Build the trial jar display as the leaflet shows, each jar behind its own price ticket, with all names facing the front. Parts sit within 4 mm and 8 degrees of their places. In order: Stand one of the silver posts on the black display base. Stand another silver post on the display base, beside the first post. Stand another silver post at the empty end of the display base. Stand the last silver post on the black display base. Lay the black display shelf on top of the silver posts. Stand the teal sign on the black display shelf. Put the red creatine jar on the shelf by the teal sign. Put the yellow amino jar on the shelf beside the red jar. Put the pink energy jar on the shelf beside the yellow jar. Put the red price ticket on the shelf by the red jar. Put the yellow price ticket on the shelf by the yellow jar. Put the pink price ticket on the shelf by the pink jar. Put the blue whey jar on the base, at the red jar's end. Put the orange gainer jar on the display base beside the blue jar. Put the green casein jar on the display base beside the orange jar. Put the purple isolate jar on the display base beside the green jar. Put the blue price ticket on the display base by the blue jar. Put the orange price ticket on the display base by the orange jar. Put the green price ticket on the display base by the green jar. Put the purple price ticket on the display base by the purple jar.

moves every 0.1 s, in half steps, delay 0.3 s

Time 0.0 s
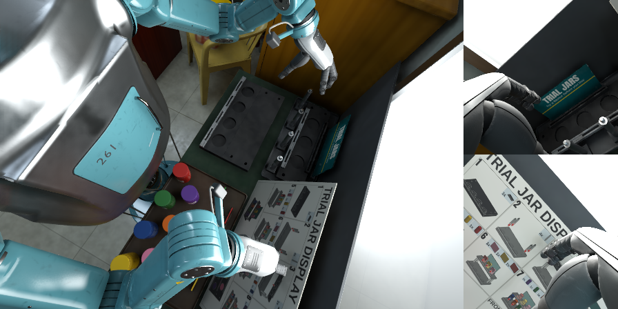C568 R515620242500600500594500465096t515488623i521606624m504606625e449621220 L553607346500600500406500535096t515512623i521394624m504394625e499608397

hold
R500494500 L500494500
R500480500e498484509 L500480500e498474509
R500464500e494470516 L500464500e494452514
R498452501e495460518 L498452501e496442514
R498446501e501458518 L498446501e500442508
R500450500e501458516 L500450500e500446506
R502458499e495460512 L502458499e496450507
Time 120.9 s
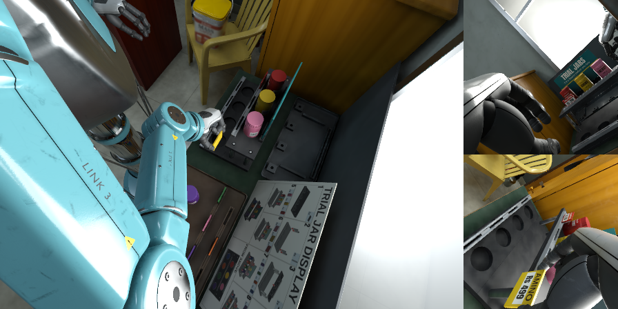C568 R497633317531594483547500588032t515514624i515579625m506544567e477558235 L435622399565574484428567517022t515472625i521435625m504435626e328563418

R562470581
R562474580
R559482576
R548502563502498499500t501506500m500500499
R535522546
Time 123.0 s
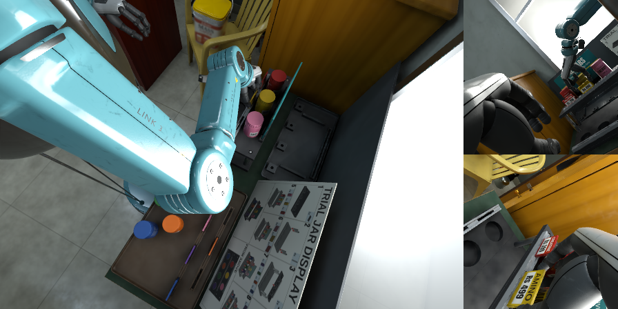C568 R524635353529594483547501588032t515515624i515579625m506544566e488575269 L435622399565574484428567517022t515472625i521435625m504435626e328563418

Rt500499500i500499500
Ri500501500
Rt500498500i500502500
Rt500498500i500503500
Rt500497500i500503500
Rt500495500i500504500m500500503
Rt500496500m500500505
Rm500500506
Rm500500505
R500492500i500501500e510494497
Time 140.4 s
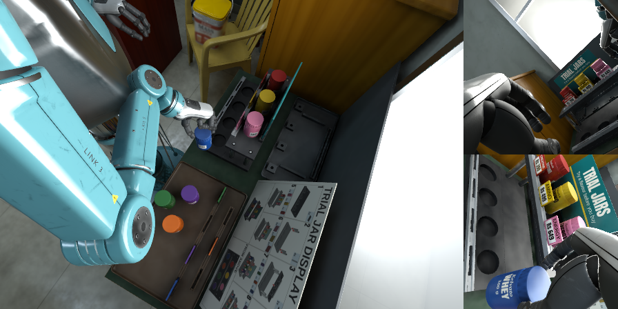C568 R485637321507596475595501530028t515518624i515577625m506545563e460581254 L435622399565574484428567517022t515472625i521435625m504435626e328563418

R558508587502488501500
R558512589502488499500
R556514589502488499500
R554518588502490499500
R552522589502492499500e532488586
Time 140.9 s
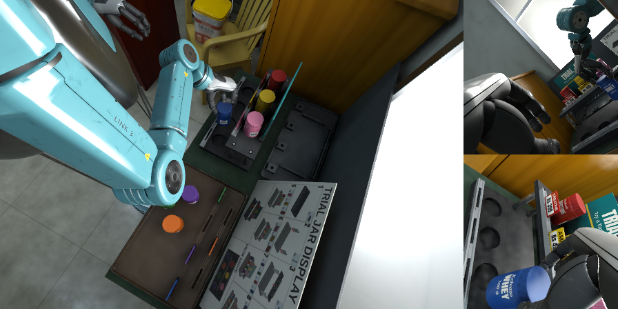C568 R503639346509597476591501540028t515518624i515577625m506545563e469586275 L435622399565574484428567517022t515472625i521435625m504435626e328563418

R549528587502492499500e535478588
R547532586502490499500e527474590
R543532579502488499500
R535530569502490499500
R525522549502494499500
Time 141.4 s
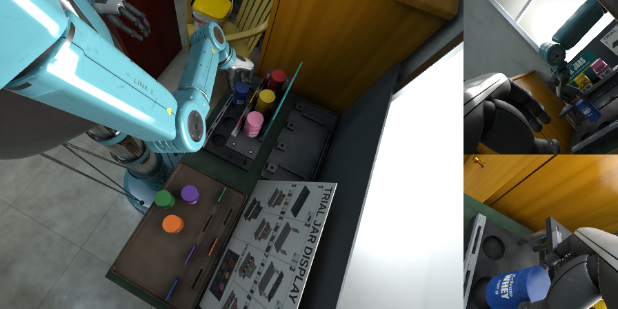C568 R517645371512597477588501548028t515518624i515577625m506545563e478583299 L435622399565574484428567517022t515472625i521435625m504435626e328563418

R516514531
R507508515
hold
hold
R499500498
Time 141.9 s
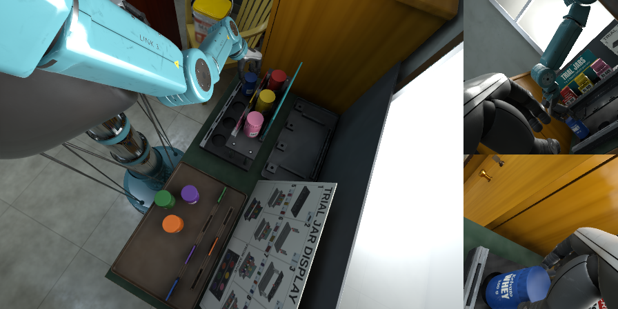C568 R526651387513597478584501554028t515518624i515577625m506545563e480576318 L435622399565574484428567517022t515472625i521435625m504435626e328563418

R499502498
R502508499
R502514499501500502500
R500516500
R501516502
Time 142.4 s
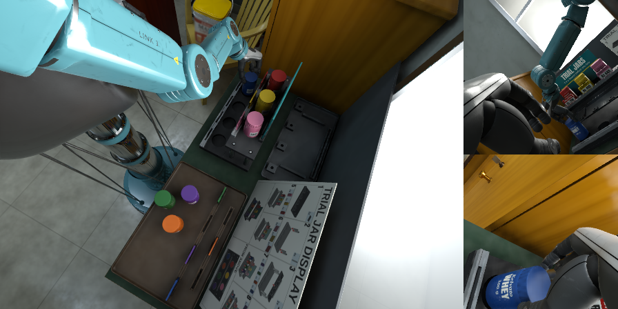C568 R526652387513597479584500554028t515518624i515577625m506545563e479576319 L435622399565574484428567517022t515472625i521435625m504435626e328563418

R501514502
R500512500
R500508500
hold
hold
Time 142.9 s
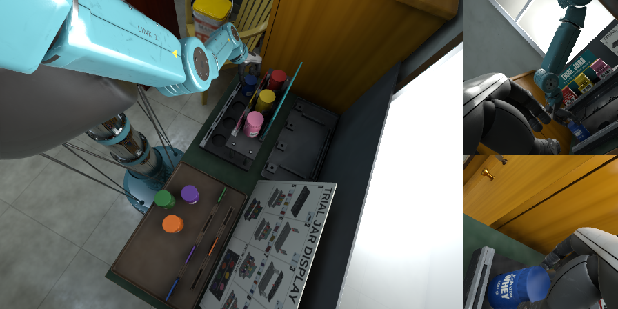C568 R526656387512597479584501554028t515518624i515577625m506545563e479575322 L435622399565574484428567517022t515472625i521435625m504435626e328563418

Rt501509499i501491499
Rt500503500i500497500
Rt500499500i500501500
Rt500499500i500501500
Rt500498500i500502500
Rt500498500i500502500
Rt500496500i500504500
Rt500496500m500500501
Ri500502500m500499505
Rm500498507
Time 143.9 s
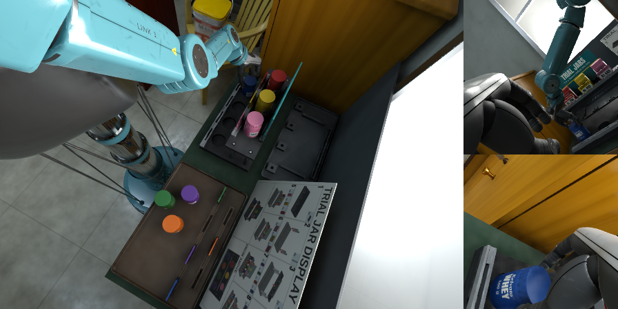C568 R526657387513597479584501554032t515515625i515580625m506545563e478574323 L435622399565574484428567517022t515472625i521435625m504435626e328563418

R500498500t500497500i500502500m500498508
R500482500t500496500i500503500m500500506e512502486
R497464497m500501505
R490452486
R477450467
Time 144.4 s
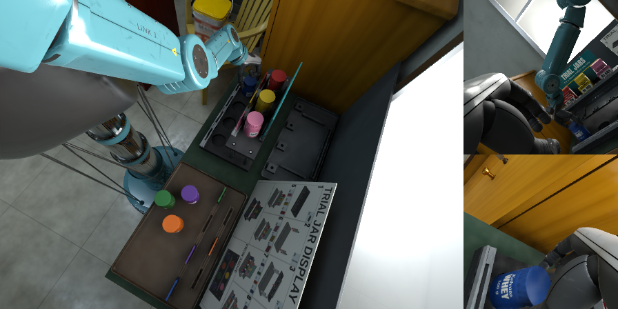C568 R526657387512597479584501554037t515510625i515583625m506543570e478575323 L435622399565574484428567517022t515472625i521435625m504435626e328563418

R460462443498498501500
R446480424
R438496414
R436504413500500500500e481520403
R435506411e482512405
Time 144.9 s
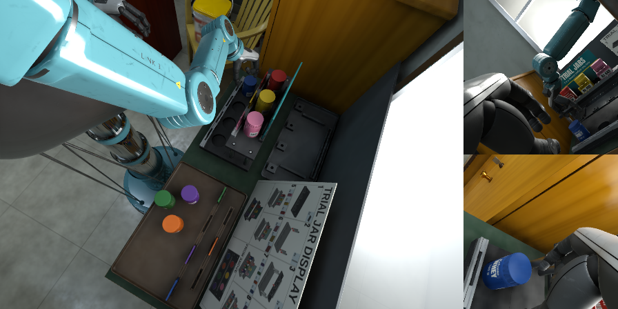C568 R520645378513597479583501555042t515508625i515585625m506544574e481580307 L435622399565574484428567517022t515472625i521435625m504435626e328563418

R437508410e478506408
R437508410498498501500e475498411
R439508410e476492413
R442508407e476486413
R444508406499500498500e478480415
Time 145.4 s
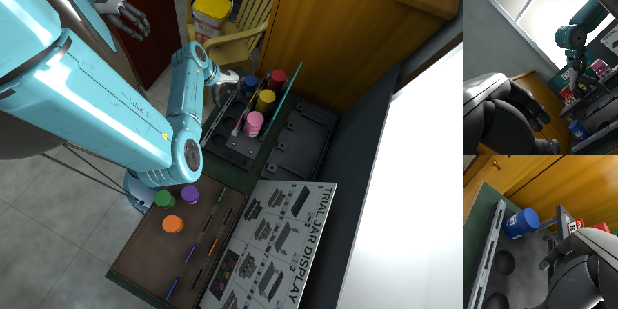C568 R503646355513597479583501556042t515508625i515585625m506544574e476584281 L435622399565574484428567517022t515472625i521435625m504435626e328563418

R448506405
R450506404
R452506404
R456506403498498501500
R460506401
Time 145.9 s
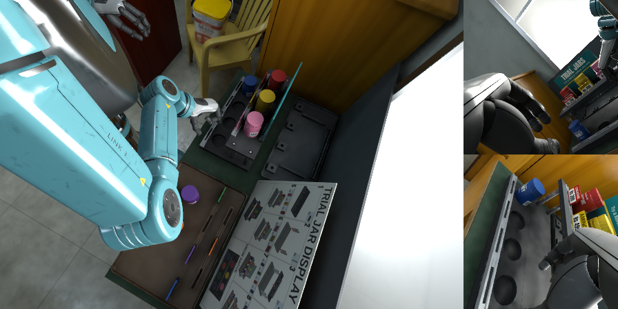C568 R488648329514597479583500556042t515508625i515585625m506544574e470580258 L435622399565574484428567517022t515472625i521435625m504435626e328563418

R461508399e502446439
R465508398500500500500
R467506397
R469506397500498500500
R469506397
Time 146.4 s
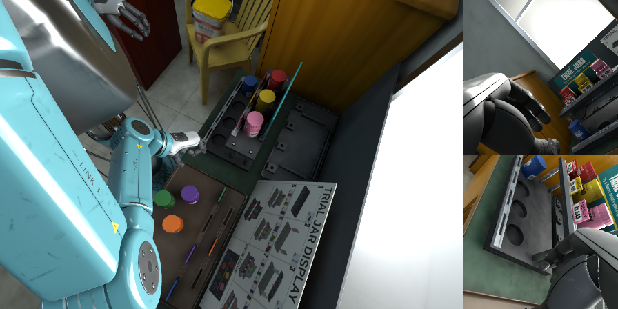C568 R477649303514597479582500557042t515508625i515585625m506544574e467568238 L435622399565574484428567517022t515472625i521435625m504435626e328563418

R471506396
R471506398
R473506406
R475504418499498498500
R481504439
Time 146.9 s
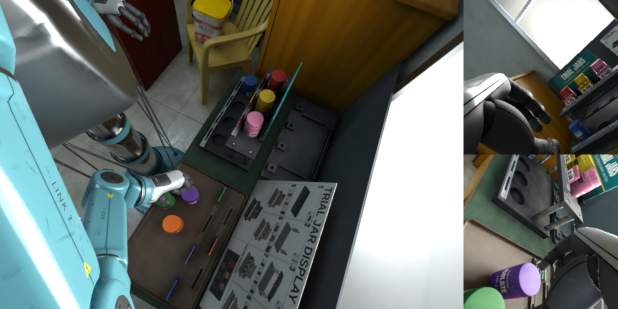C568 R468651275514597480581500558042t515508625i515585625m506544574e468553227 L435622399565574484428567517022t515472625i521435625m504435626e328563418

R488502462
R494502481
hold
R500500500
hold
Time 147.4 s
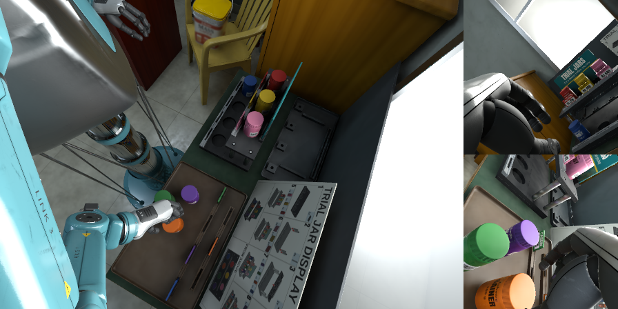C568 R463651258515597480581499559042t515508625i515585625m506544574e467547223 L435622399565574484428567517022t515472625i521435625m504435626e328563418

R502502501t500503500i500497500
R502516501e502512506
R502530501499502502500t501507500i501493500m500500498
R502534499t500501500i500499500m500499500
R502530499i500501500m500500501
R500518500t500498500m500500501
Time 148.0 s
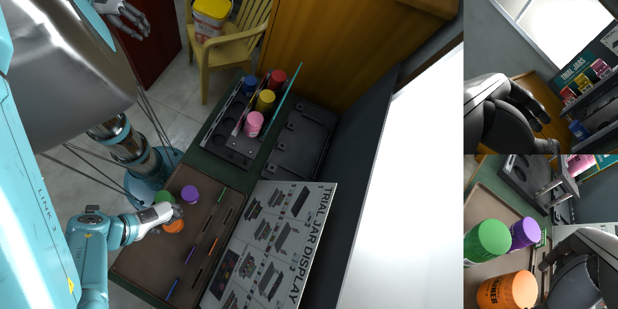C568 R464654258515597479581500559038t515510625i515583625m506544574e467547224 L435622399565574484428567517022t515472625i521435625m504435626e328563418

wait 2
Rt500502500i500497500
Rt500508500i500492500
Rt500512500i500488500
Rt500511500i500489500
Rt500500499i500498500
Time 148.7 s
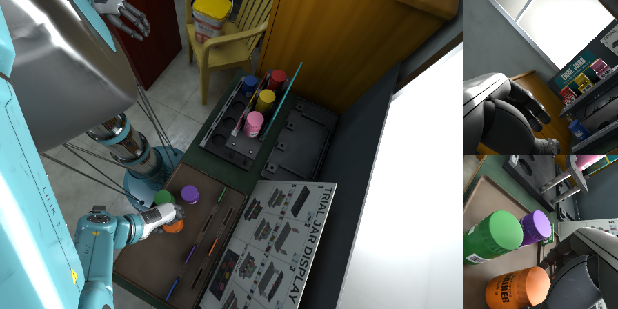C568 R464659258514597479581501558037t515511625i515582625m506544574e465551225 L435622399565574484428567517022t515472625i521435625m504435626e328563418

Rt501504499i501494499m500500498
Rt501509498i502489498m500500497
Rt501511499m500500497
Rt500514498i501488498m500500497
Rm500500497
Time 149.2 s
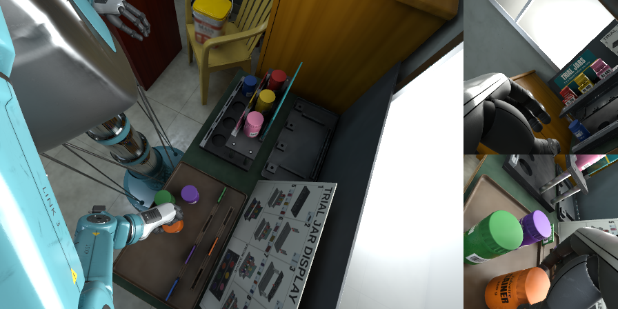C568 R464659258514597479581501558029t515515624i515576626m506544573e465551225 L435622399565574484428567517022t515472625i521435625m504435626e328563418

Rm500500497
Ri501488498m500500497
hold
R500496500t501513498m500500497
R500480500
R501460502m500500497
R505436509
R511418522
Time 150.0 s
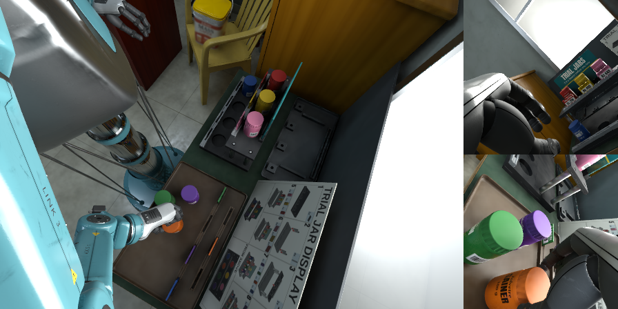C568 R464659258514597479581501558028t515516624i515575625m506544567e465551225 L435622399565574484428567517022t515472625i521435625m504435626e328563418

R520414540m500501498
R529424560499502498500
R536442579
R542460592
R546476597502502499500
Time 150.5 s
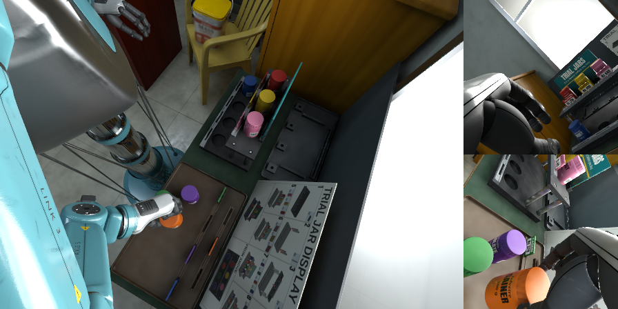C568 R466641262514597479581501558028t515516624i515575625m506544564e474541223 L435622399565574484428567517022t515472625i521435625m504435626e328563418

R547490599
R547500599e495562531
R547504599500502500500
R547508599
R547512599
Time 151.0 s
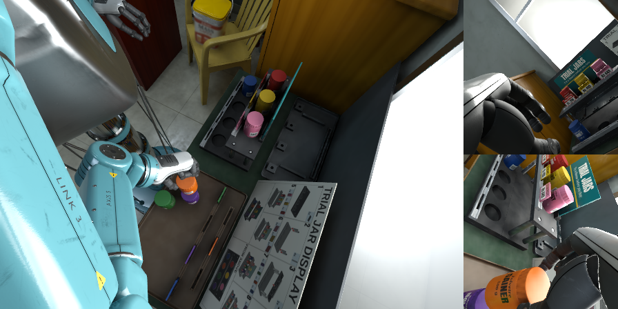C568 R477632286514597478583500556029t515516624i515575625m506545562e476546226 L435622399565574484428567517022t515472625i521435625m504435626e328563418

R547512599
R547510599
R547510599502502499500e512560580
R547512599
R547512599
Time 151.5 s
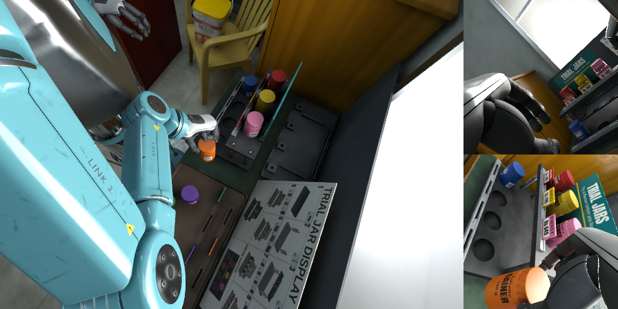C568 R490635313514597478583501555029t515516624i515575625m506545562e474566240 L435622399565574484428567517022t515472625i521435625m504435626e328563418

R547510599
R547510599
R546512597500502500500
R546516597e518512599
R544522595502502499500
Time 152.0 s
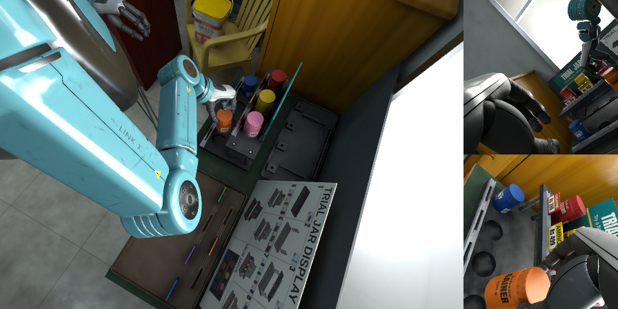C568 R503638339514597478584501555029t515516624i515575625m506545562e477580264 L435622399565574484428567517022t515472625i521435625m504435626e328563418

R536534579
R528546558
R516546533
R506536513
R500520500
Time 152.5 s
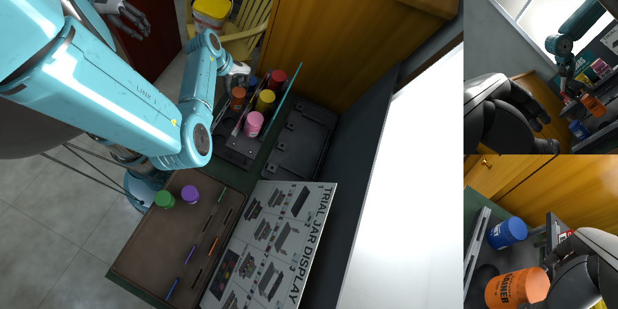C568 R514644364513597477585501553029t515516624i515575625m506545562e480583290 L435622399565574484428567517022t515472625i521435625m504435626e328563418

R499506498
hold
hold
R502506499501500502500
R504514501
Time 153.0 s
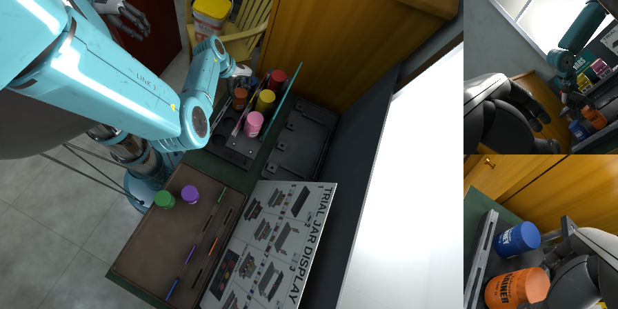C568 R517652369513597478585500553029t515516624i515575625m506545562e478583297 L435622399565574484428567517022t515472625i521435625m504435626e328563418

R502516501
R500516500
R499516498
R500514500
hold
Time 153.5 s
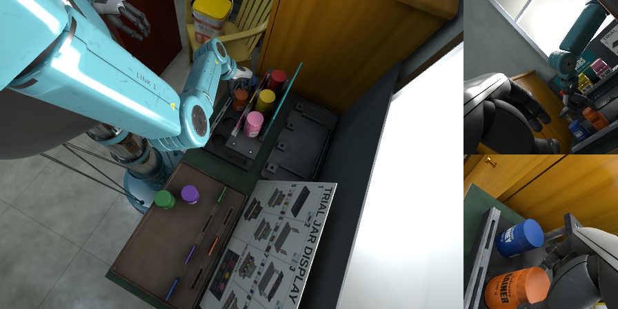C568 R517654369512597478585501553029t515516624i515575625m506545562e478583297 L435622399565574484428567517022t515472625i521435625m504435626e328563418

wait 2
R500502500t501509499i501491499
Rt500503500i500497500
Rt500499500i500501500
Rt500499500i500501500
Rt500498500i500502500
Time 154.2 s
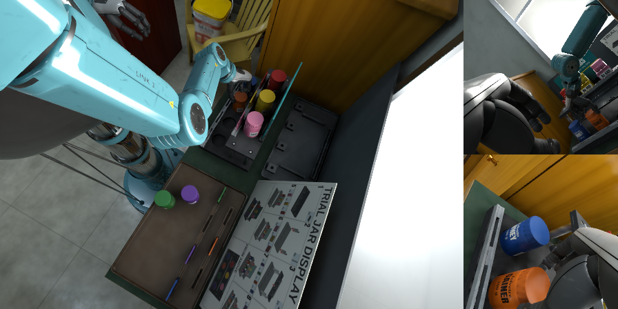C568 R517657369513597478585501553030t515516624i515576626m506545562e478583298 L435622399565574484428567517022t515472625i521435625m504435626e328563418

Rt500498500i500502500
Rt500496500i500506500m500500502
Ri500504500m500499506
Rt500498500m500498507
Rm500498508
R500496500t500498500i500503500m500500506
R499482498t500497500i500504500
R498468494m500501503
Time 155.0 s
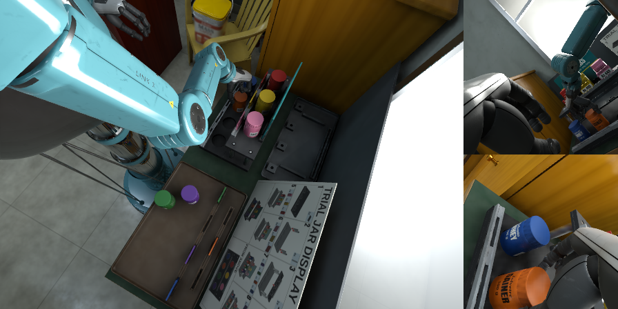C568 R517657369513597478585501553037t515511624i515582626m506543567e478583298 L435622399565574484428567517022t515472625i521435625m504435626e328563418

R487464477500502500500
R472470456498506501500e499504450
R457480436498512501500e488506439
R447490420500518500500e475508430
R442496411500520500500e467506424
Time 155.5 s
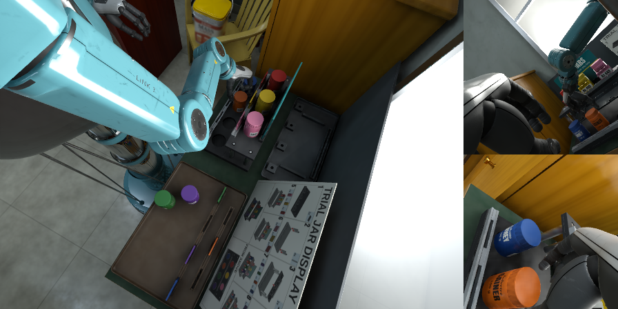C568 R516651367512597479585501553041t515508624i515586626m506543574e478584294 L435622399565574484428567517022t515472625i521435625m504435626e328563418

R439500408498518499500e467502424
R441500407498516499500
R441498407500516500500
R439498410500516500500
R439500410498514501500
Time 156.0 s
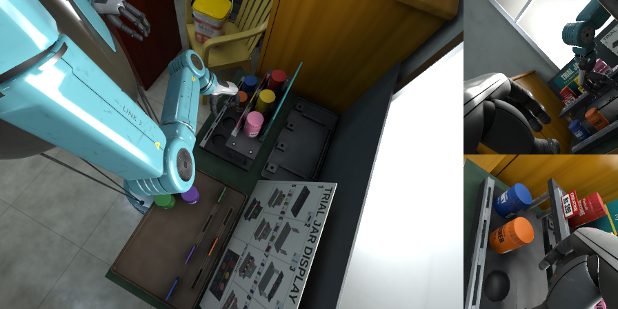C568 R502648346509597477592501540042t515508624i515586626m506543574e472585275 L435622399565574484428567517022t515472625i521435625m504435626e328563418

R439500410498514501500e471476432
R441498407498516501500e474472435
R441498409498516501500e471470438
R439500410499514498500e469466440
R439500410499514498500e472462442
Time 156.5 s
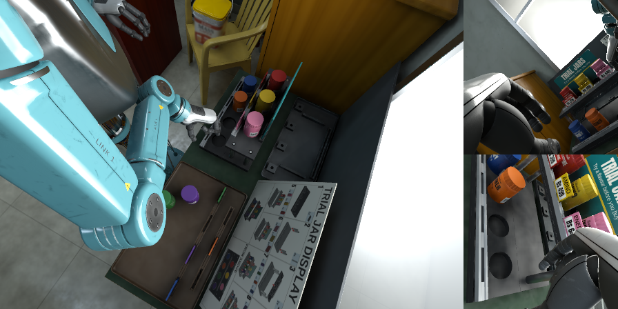C568 R485648321506597476596501527042t515508624i515586626m506543574e463581255 L435622399565574484428567517022t515472625i521435625m504435626e328563418

R441498407498516501500e475460445
R441498407498516501500e477460451
R442500411500516500500e478460456
R447506420500514500500
R454514432498514499500
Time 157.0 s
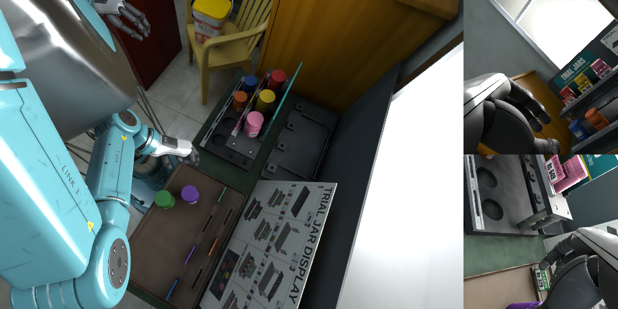C568 R469647296503597475599500513042t515508624i515586626m506543574e455571239 L435622399565574484428567517022t515472625i521435625m504435626e328563418

R470522455498510499500
R485524477500506500500
R495516491
hold
hold
